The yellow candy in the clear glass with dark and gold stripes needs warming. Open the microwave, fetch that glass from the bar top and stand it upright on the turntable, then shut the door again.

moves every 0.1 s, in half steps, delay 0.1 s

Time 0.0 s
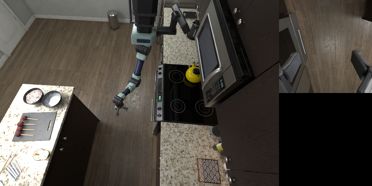C563 R452821366500600500401500515096e488788429

hold
R507498491498494500500
R516494477496484502500
R533486456492472503500
R552480436486458503500
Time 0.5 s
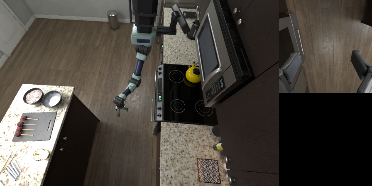C563 R455821362499600498400499506096e488787429

R567476425482448505500
R582472418480440507500
R594468415478436508500
R600466419478436508500
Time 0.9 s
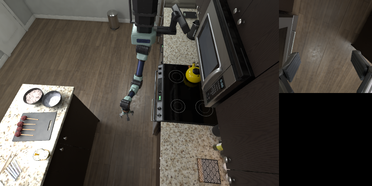C563 R470815345498599484406493466096e493786423

R595468433480442507500
R588470443482448505500
R567478459486462503500
R550484472488474503500
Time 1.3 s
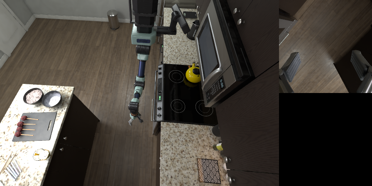C563 R490808332502596472428481433096e500783418

R529490486492486503500
R512496495498494500500
hold
hold
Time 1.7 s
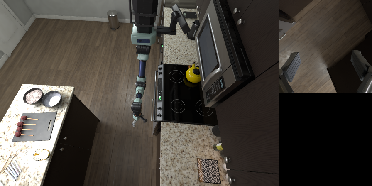C563 R495806329503595468435478427096e502783417

hold
B498498499
B493494498
B485488496
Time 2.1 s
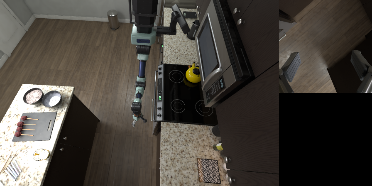C563 R495807328503595468435478428096e502783416

B478482494
B471477492
B465472490
B460467488
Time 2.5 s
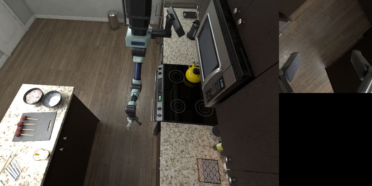C563 R481806321503595468433478429096e492783410

B455463487
B451461486
B449460485
B448458485
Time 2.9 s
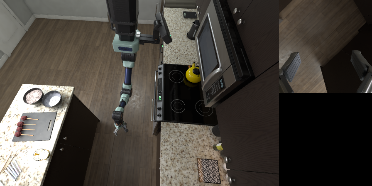C563 R453806308501595468430478432096e469783397

B446456485
B446456484
B448459485
B450460486
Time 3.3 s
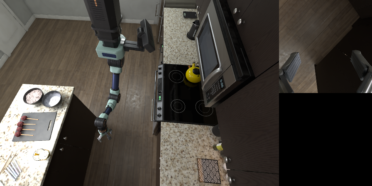C563 R421806295500595468427478435096e440783383

B453462487
B457465487
B462470489
B469475491
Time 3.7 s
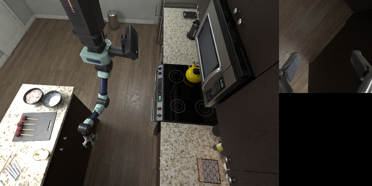C563 R392806284499595468425478438096e415783371

B475480493
B481485494
B489491497
hold
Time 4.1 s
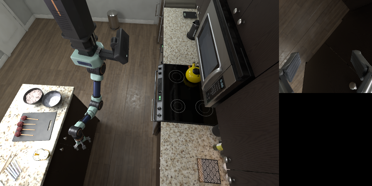C563 R378806280498595468423478440096e400783366

hold
hold
hold
R502498498500498500500
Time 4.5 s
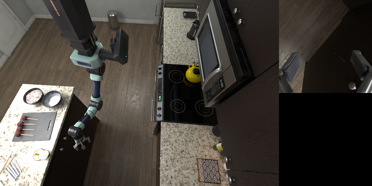C563 R378806280498595468423478439096e399783365

R517494489496490502500
R536488475492480505500
R561482461488468507500
R583472452485458509500
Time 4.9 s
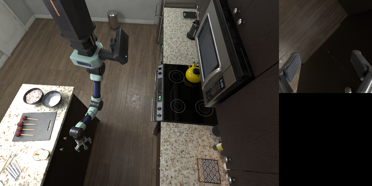C563 R383805276499593465431474433096e400783364

R604464446481450511500
R616460445479444512500
R625458449477442514500
R625456457475444514500
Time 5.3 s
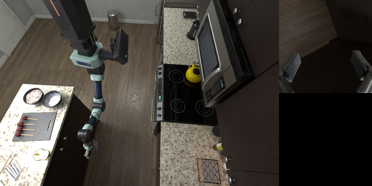C563 R406797264507588453464458417096e407781360

R630454465475446512500
R630454473475448512500
R631454480473448512500
R629454487473450510500
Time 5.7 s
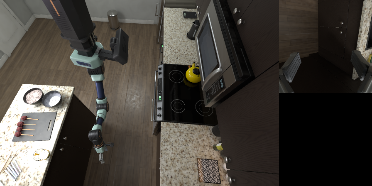C563 R435787257519580443504441419096e417778357

R630452495473452510500
R634450500471450510496
R631452509471452510500
R629450515471454510494
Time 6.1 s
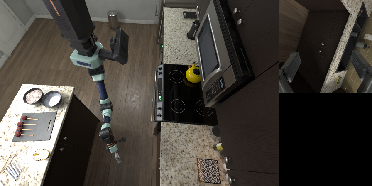C563 R463777256535569437536428441094e426776356

R628450523471456508500
R626450529471458508500
R623450535468460506500
R625446541468458506495
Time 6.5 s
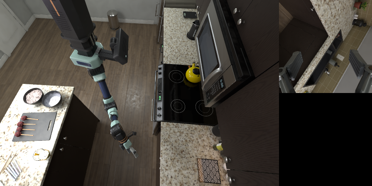C563 R491766261550559437556422473090e436774356

R620448547468460506500
R618446554466462504497
R615446562466464502500
R613446566466464502500
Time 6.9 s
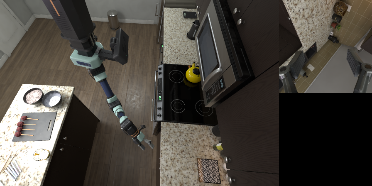C563 R518754272566546441563423510083e445772359

R605448569468466502500
R604446577466466500496
R600444581466468498500
R596444585466468498497
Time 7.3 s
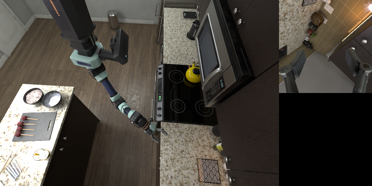C563 R541742288579534449558431544079e455770362

R593444592464470499500
R587444596464470497500
R583442600466470494500
R578442605465472492496
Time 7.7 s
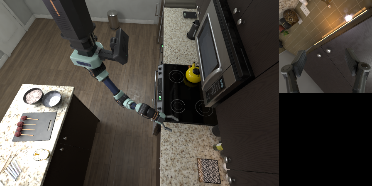C563 R561730307590521461544446572076e463767368

R572444609465474492500
R566444610465476490500
R560444612467476488500
R554446614467478488500
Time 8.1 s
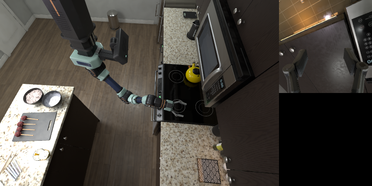C563 R577717331596507474526466590072e471765375

R549442619467478488500
R543442619467480486497
R534450608471482486500
R525458592477484488500
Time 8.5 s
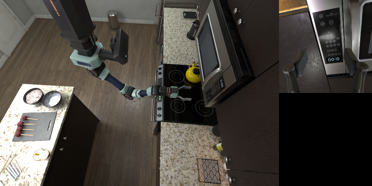C563 R587705357599493489510488599071e478763384

R517466571483488489500
R510478549487492493500
R504490522
R500498506
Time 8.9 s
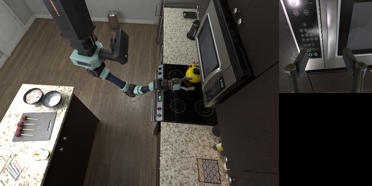C563 R590699370599486498502500600069e482761389

hold
hold
R520498505500500500495
R543496509500500500486
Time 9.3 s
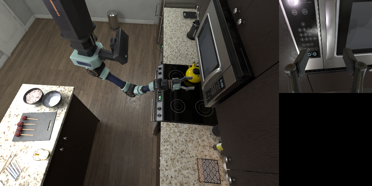C563 R591699371599486498502500600069e482761389

R561494514
R573496513500500498491
R579492512
R573492507500500500494
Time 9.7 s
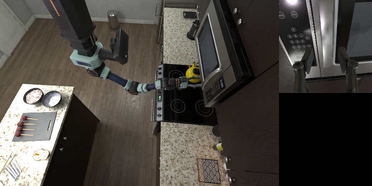C563 R606698373599485499501500600048e488753391

R556492502
R540494501500500502460
R522498498500502502460
R510500499500502500461
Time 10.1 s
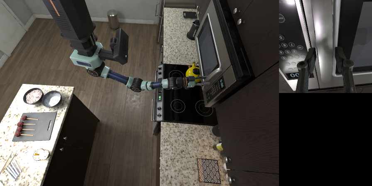C563 R617696374599486499501500600033e494742392

R502502500
hold
hold
R488502501500502500500
R474502504500506502500
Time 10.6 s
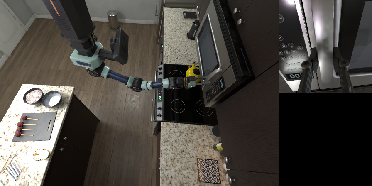C563 R617696374599486498502500600027e494740392

R454502507500508502500
R435502513500512500500
R417502520500514498500
R406502525500516498500
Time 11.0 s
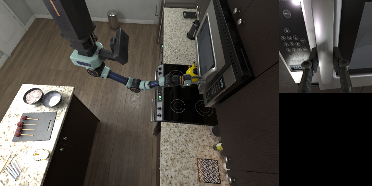C563 R608696376599487491509500600027e491750395

R394502532500518498500
R390502538500520498500
R393502544500520498500
R391502550500520498500
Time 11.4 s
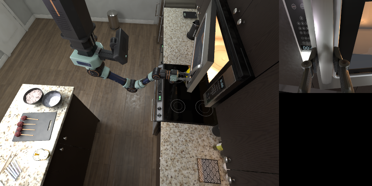C563 R585696382596487476524500597027e482764403

R396502554500518500500
R398502558500518500500
R400502563500518498500
R403502567500518498500
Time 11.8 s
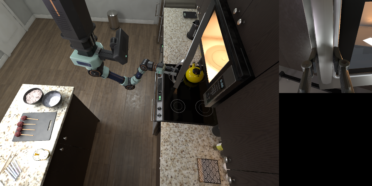C563 R560696394591487460540500591027e475773416

R405502573500516500500
R405500577500516500500
R412500581500516500500
R414500584500516500500
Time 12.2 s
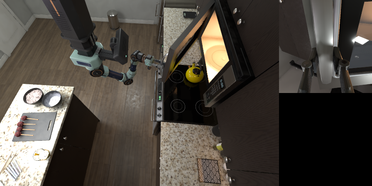C563 R539696410583486447554500584027e468777432

R418500590500514500500
R422500592500514500500
R427500596500514500500
R433500597500512500500
